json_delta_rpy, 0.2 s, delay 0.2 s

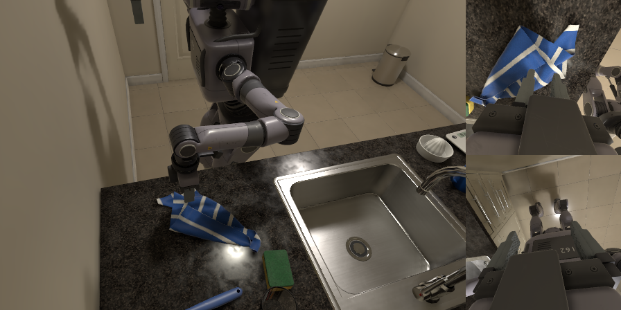R 341 22 1274, 0 0 -100, 0 -100 0, 94. L 289 580 997, 1 0 -100, 1 -100 0, 31. Camera 346 1049 1677, -24 -63 -74, -96 28 7

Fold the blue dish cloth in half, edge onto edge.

{"left": {"position": {"x": -0.2, "y": 4.1, "z": -13.4}, "rotation": {"roll": 0.0, "pitch": 0.0, "yaw": 0.8}, "grip": 0.29}}
